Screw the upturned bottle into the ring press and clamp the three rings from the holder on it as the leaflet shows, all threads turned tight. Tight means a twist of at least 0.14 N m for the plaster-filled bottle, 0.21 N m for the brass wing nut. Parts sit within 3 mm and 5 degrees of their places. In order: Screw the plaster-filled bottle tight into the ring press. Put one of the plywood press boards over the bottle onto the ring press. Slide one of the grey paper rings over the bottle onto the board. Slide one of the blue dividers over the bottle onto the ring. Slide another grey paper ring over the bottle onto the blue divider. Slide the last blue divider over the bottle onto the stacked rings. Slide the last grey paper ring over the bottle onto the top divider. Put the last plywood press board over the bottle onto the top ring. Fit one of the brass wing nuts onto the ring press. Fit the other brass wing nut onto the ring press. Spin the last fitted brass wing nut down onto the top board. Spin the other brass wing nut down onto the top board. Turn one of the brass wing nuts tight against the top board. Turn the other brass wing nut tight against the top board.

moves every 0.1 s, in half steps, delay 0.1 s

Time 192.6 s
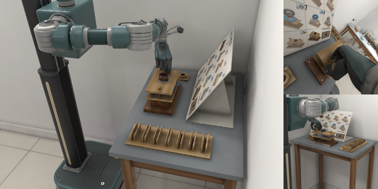C535 R521668534501600494514494401007t519531606i518562608m506544574r490540566l478539560e491603488

R500474500500452500500t504502499
R501464498500446500500e494498459
R501466498500434500500i500499500e491514439
R499482497502420501500t497501500e486492432
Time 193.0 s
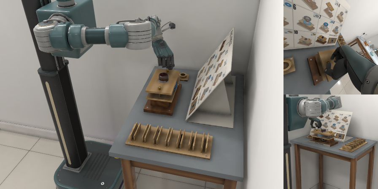C535 R521663534502600494547494412006t523532606i518563608m506544574r490540566l478539560e490599483

R501492498503408499500t495499501e480462426
R500496500501402498500e473470414
R500498500501400498500
R500500500500400500500
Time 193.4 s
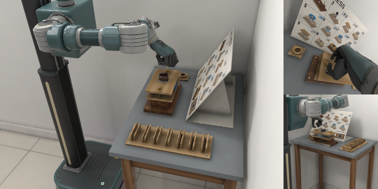C535 R522662534505600498594494465006t518532607i518562608m506544574r490540566l478539560e485596463

R500500500502398501500t499500500
R499500502502398501500e449488412
R499500502503398499500
R501500503503402499500e461474450
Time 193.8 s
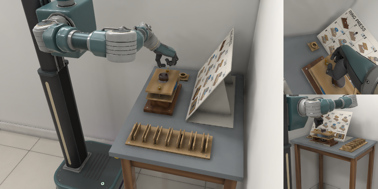C535 R522662533505600501596495526006t517532607i518562608m506544574r490540566l478539560e477594450

R503500504502416501500
R503500504502432501500
R500500504502442501500
R501498503503446499500
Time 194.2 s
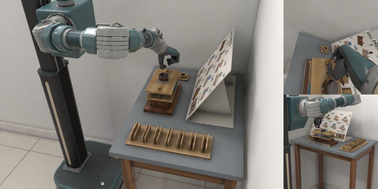C535 R522662534504600504568494573006t517532607i518562608m506544574r490540566l478539560e472588444

R503498504503446499500e498538487
R501500503500444500500e501588485
R498502504500442500500e502614488
R496500503500432500500e511610510
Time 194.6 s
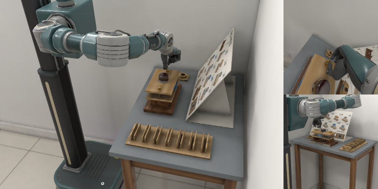C535 R523662534502600506537494593006t517532607i518562608m506544574r490540566l478539560e472593442

R496500503500416500500
R497500505500404500500
R499500506501402498500
R497500505503418499500
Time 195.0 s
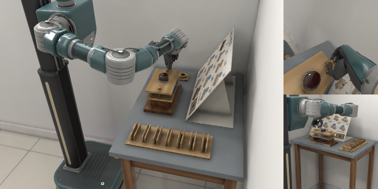C535 R522662534498600507481493598006t517532607i518562608m506544574r490540566l478539560e475611447

R496498503500442500500
R496500503500468500500e517496532
R499500502498486499500
hold
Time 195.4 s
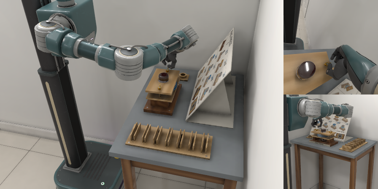C535 R522662535495600507447492585006t517532607i518562608m506544574r490540566l478539560e481613458

hold
hold
R498512504498510499500
R498524504498520499500
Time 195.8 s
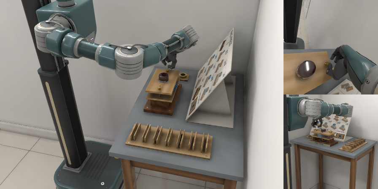C535 R522662535496600506447493585006t517532607i518562608m506544574r490540566l478539560e482613458

R499530502498520499500
R500526500498514499500
R499520502500510500500
R498510504500512500500
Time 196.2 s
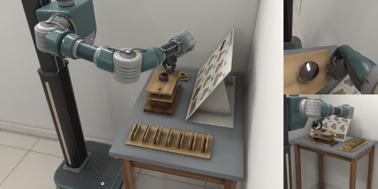C535 R522667534497600505458494590006t517532607i518562608m506544574r490540566l478539560e480615456

R499504502500534500500
R500500500499556497500e473488452
R498500499501560498500
R497496501501550498500
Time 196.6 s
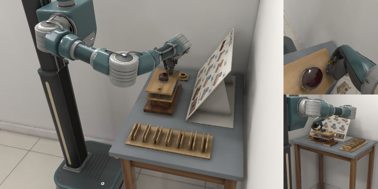C535 R523668534499600506483494598006t517532607i518562608m506544574r490540566l478539560e477615451

R499498502500544500500i500500499
R499500502500544500500
R502498501500544500500t504500499e487470477
R502498501500542500500t505501499
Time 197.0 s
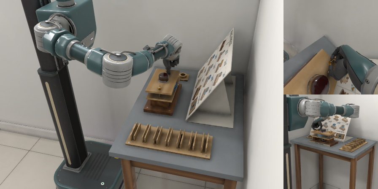C535 R522669534501600506514494599007t513531607i518563608m506544574r490540566l478539560e473612444

R501498503500532500500t506501499
R501498503501522498500t506501499i499499499
R501498503501518498500t507501499
R500498500500516500500t508501500
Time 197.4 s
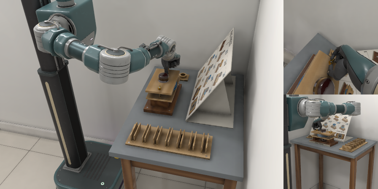C535 R522669534502600506532494594007t514531606i518563608m506544574r490540566l478539560e471607442

R502498501500516500500
R502498501498516499500t509501500i499498500
R499498502498516499500
R499498502500516500500t509502499i499498499
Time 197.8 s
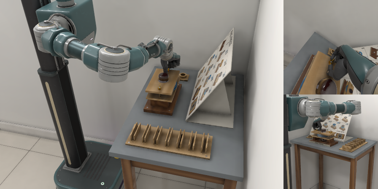C535 R522668534503600506542494591007t515531606i518563608m506544574r490540566l478539560e471605441

R500498500500516500500t509502499e500486500
R500498500500516500500
R499498502498518499500t509503499
R499498502500518500500
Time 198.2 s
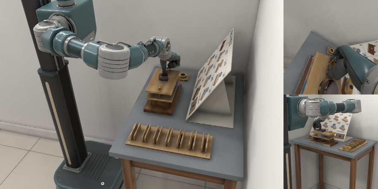C535 R523669534503600506550494586007t517531606i518563608m506544574r490540566l478539560e471603441

R499498502498516499500t509503499
R499498502500516500500
R499498502498516499500
R499498502500518500500
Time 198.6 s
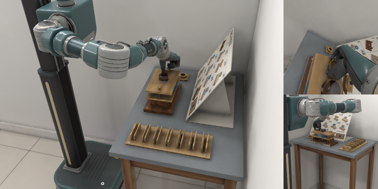C535 R523669534503600505558494581007t517531606i518563608m506544574r490540566l478539560e471602441

R499498502498516499500t510504499e502496501
R500498500501516498500
R499498502499516497500
R499498502500518500500
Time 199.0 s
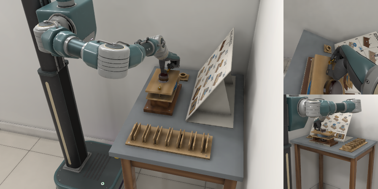C535 R523669534504600505566494575007t517531607i518563608m506544574r490540566l478539560e471602441

R499498502500518500500
R499498502500518500500t510505498
R499498502498516499500i500498499
R499498502498516499500
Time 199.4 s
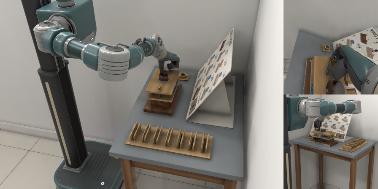C535 R523669534504600504573494568007t517531606i518563608m506544574r490540566l478539560e471604441

R499498502501516498500
R499498502500518500500
R499498502498518499500t508505498
R499500502500496500500
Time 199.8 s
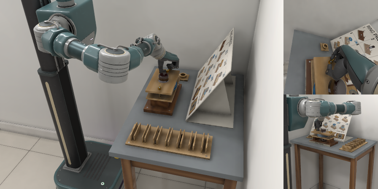C535 R523669534505600504579494561007t518531606i518563608m506544574r490540566l478539560e471606441

Rt508506498
R499500502500494500500
Ri499497499
hold
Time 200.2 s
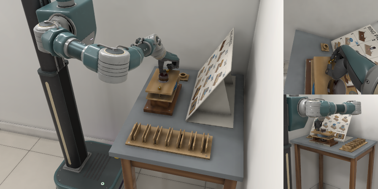C535 R523669534505600505577493564007t519531606i518563608m506544574r490540566l478539560e471606441

R498498504498500499500t507499500i498503499
R497498505500494500500t506493501i497510499
R497496505500484500500t506484503i495518499
R497494505500472500500t506478508i493525508
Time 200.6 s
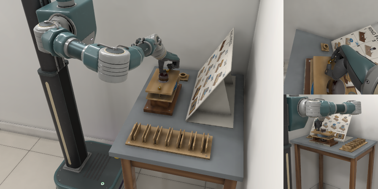C535 R523668533505600505575493566013t522528607i517568607m506544574r490540566l478539560e471605441

R496484503498464499500t502477513i497521517
R493472496499462497500t495474515i499516516
R480460487499470493500t491472509i502511509e480464478
R462446473501486485500t491474500i502511501e459464458
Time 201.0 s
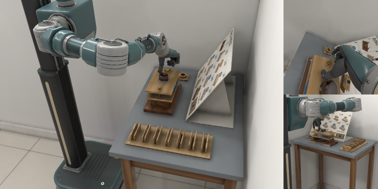C535 R522664534505600505557493582053t524501624i513596624m506544574r490540566l478539560e470600440

R444430460502502479500t493490498
R427422446505514473500
R419422444506520471500t497502501
R423430449506522471500
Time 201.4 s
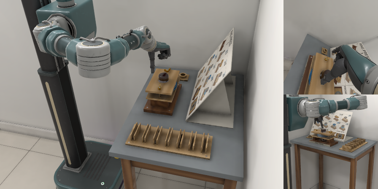C535 R511650525520598507557483580074t515485622i515605624m506544574r490540566l478539560e458594429

R438442459503520477500t500502501
R457460473501514485500
R476478485500508491500
R491492495
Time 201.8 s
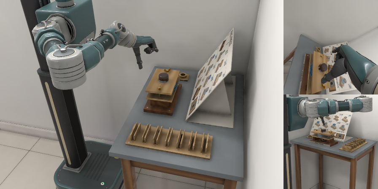C535 R500639517535593505563472573072t515487623i515605624m506544574r490540566l478539560e442595419

hold
R498500504
hold
hold
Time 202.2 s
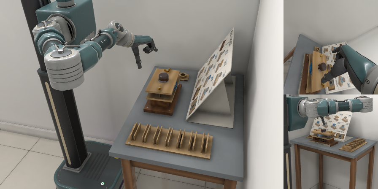C535 R499639516536593505563471572072t515487623i515605624m506544574r490540566l478539560e440595418

hold
hold
hold
hold
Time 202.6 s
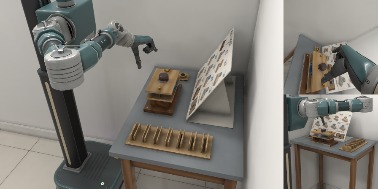C535 R499639516536593505563472572072t515487623i515605624m506544574r490540566l478539560e440595418

hold
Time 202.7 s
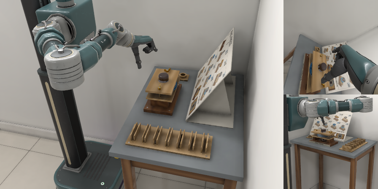C535 R499639516536593505563472572072t515487623i515605624m506544574r490540566l478539560e440595418

hold
hold
hold
hold
R498500504
done
